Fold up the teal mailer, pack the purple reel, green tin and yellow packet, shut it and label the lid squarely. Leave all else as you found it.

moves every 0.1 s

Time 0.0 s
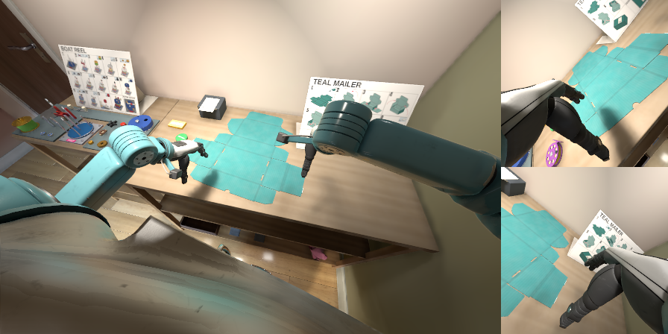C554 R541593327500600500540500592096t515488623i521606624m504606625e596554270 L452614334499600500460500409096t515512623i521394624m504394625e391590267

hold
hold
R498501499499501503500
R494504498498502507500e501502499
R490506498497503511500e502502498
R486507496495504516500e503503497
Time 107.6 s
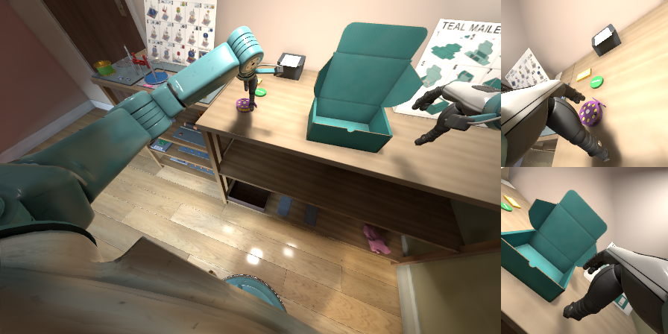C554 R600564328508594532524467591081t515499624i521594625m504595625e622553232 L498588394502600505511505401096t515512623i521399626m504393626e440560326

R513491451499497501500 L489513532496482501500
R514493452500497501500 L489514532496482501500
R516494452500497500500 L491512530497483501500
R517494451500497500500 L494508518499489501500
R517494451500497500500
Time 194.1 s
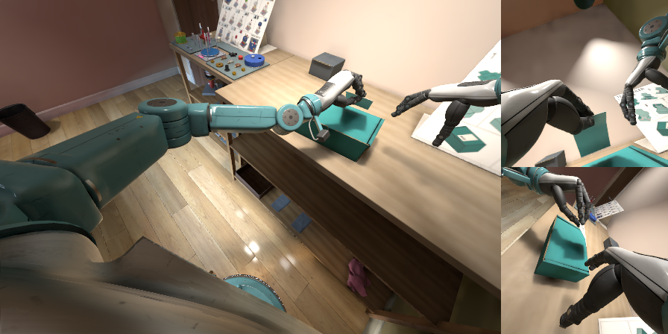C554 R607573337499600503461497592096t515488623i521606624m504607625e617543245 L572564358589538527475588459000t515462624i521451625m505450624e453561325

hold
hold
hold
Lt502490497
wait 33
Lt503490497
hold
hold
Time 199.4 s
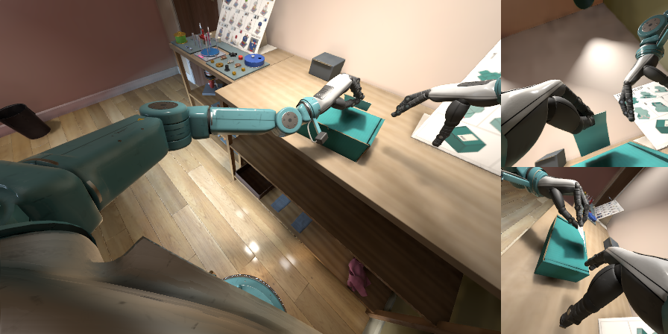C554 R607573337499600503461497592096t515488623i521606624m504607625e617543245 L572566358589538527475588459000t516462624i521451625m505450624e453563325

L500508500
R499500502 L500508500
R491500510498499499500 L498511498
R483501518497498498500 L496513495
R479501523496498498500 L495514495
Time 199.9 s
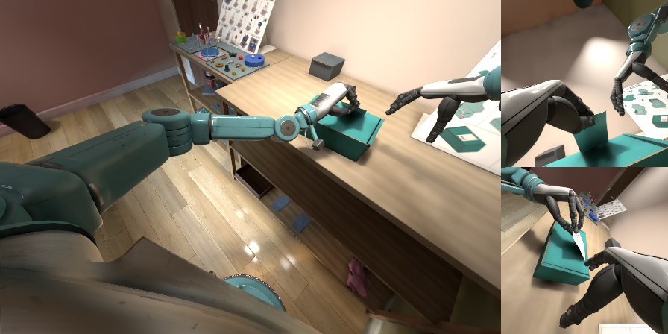C554 R604573341500600501460499592096t515488623i521606624m504607625e614542250 L571572357588538527475588459000t516462624i521451625m505450624e453566323

R479501523496498498500 L496514495
R479500523496497498500 L497515496
R478501523496497498500 L497515497
R478501524496498498500 L498516497
R480503522496498498500 L498515498
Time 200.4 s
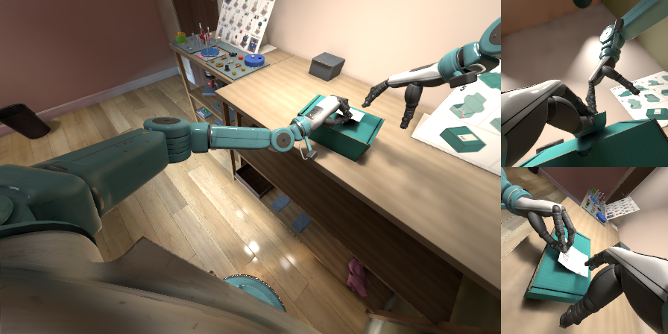C554 R592574353503600493456508590096t515488623i521606624m504607625e598538266 L570580355589538527475588459000t516462624i521451625m505450624e452570321

R485510511 L499509499
R492519500
R497522495e512512494
R498519497
R498515499500500500500
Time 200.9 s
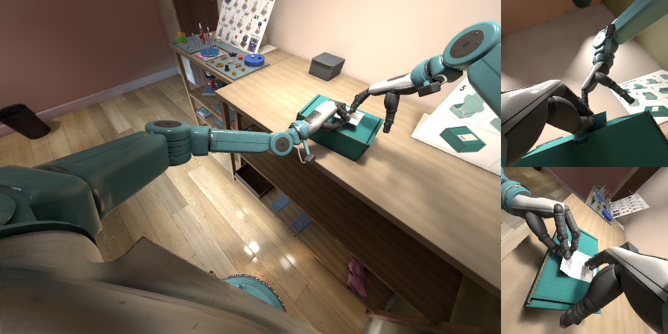C554 R588581355505599491455510589096t515488623i521606624m504607625e595540268 L569582355588538527475588459000t516462624i521451625m505450624e452572321

R500513499
R501511499
Rm500500501
hold
hold
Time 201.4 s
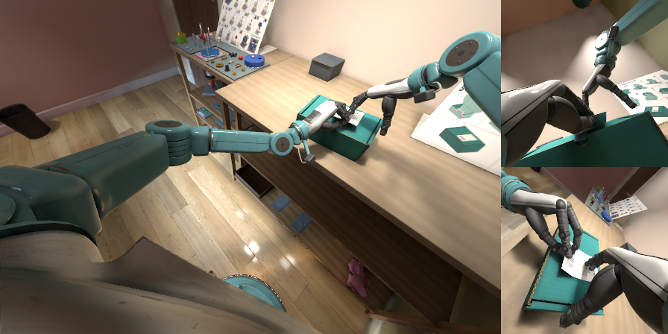C554 R588583355504600494455507589096t515488623i521606624m504606624e597542268 L570582355589538527475588460000t516462624i521451625m505450624e452572321

Li499501499
L501499501t501495498m500502499
Rm499502502 L501498502t500501500i501500500m500499500
L501498502i501499501
L501498502t500501500i500497501m500498500
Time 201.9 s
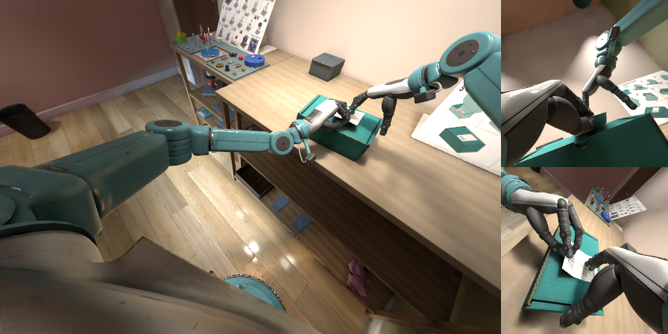C554 R588583355504600494455507589096t515488623i521606624m504605625e597542268 L570581355589538527475588460000t516463624i521451625m505450624e452571321

L501498502t500502500i500497501m500497500
Lt500504500i500496500m500496500
L500499501t500511500i500488500m500490501
Rm500503500 L499499501t500514500i500486500m500488501
L499499501t500514500i500487499m499490501
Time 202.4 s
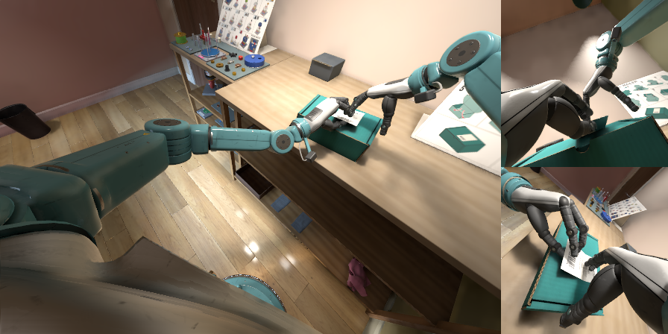C554 R587583355504600494455507589096t515488623i521606624m504605626e597542268 L570580356589538527475588460018t515473624i521441626m505439625e452571322

L499499500t500509499i500493499
Rm499503500 L499499499
L498499498m500499500
Rm499504500 L497500498t502500500
Rm499504501 L498501498499500500500t503499500
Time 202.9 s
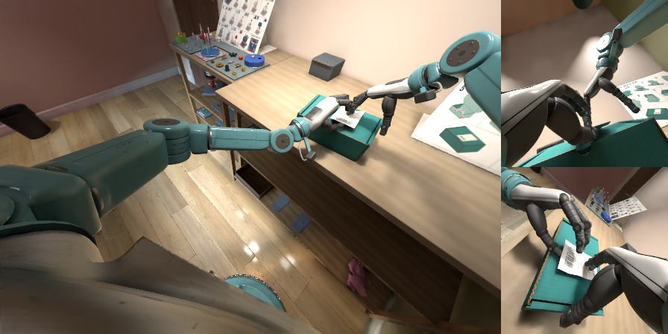C554 R587583355504600494455507589096t515488623i521606624m505606625e597542267 L569579355589538527475588460032t513481624i521434625m504434625e451571322

L498501497t503498500e497497502
Rm498503501 L498501497t503497500
L498500497t504497501
L498501497
Rm498503500 L498502498t500496501
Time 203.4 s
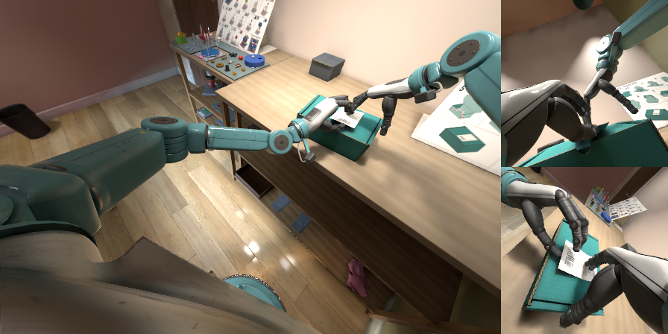C554 R587583355504600494455507589096t515488623i521606624m504607625e597542268 L568579354589538527475588459029t517478624i521434625m504434625e450570322

L498502498t499496500
L497501497t498496500
L497501497
L498501498
hold
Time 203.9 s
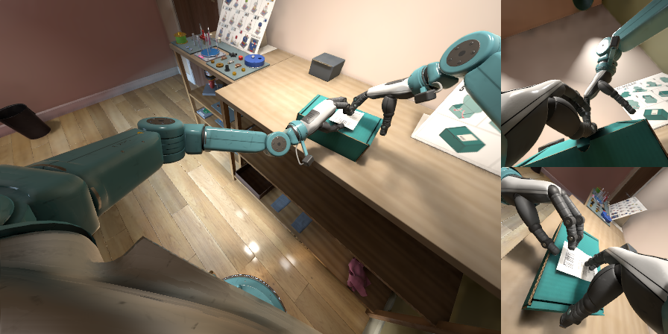C554 R587583355504600494455507589096t515488623i521606624m504607625e597542268 L567579352589538527475588459024t515473625i521434625m504434625e448571322

hold
hold
hold
hold
L501502502
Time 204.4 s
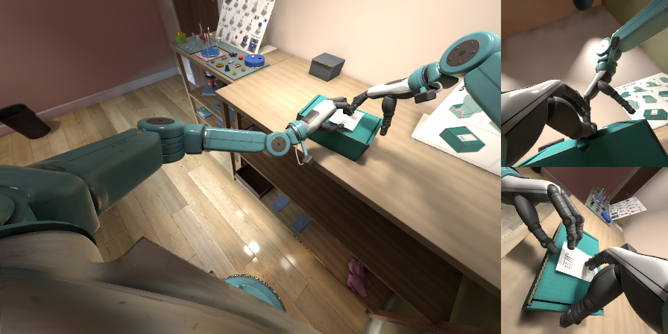C554 R587583355504600494455507589096t515488623i521606624m504607625e597542268 L567579352589538527475588459024t515473625i521434625m504434625e448571322

hold
L501502502
Rm498502500
hold
Rm498502501 L501501501
hold
hold
hold
hold
Rm498502500
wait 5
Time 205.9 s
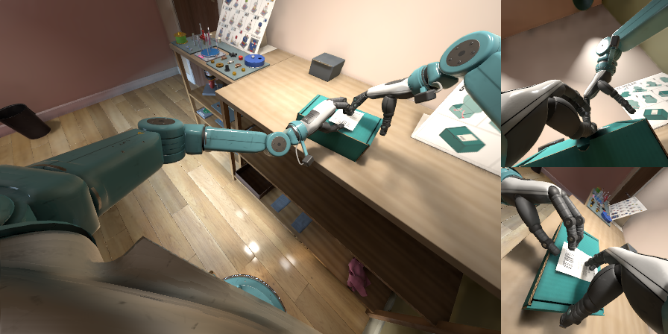C554 R587583355504600494454507589096t515488623i521606624m504607625e597542268 L567579352589538527475588459024t515473625i521434625m504434625e449571322

hold
hold
Rm499501501
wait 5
L492498496500500501500t500505500i500495500m500495500
R502508499 L483495493501501502500t500510500i500489500m500489500
R501502498 L473490502503502506500
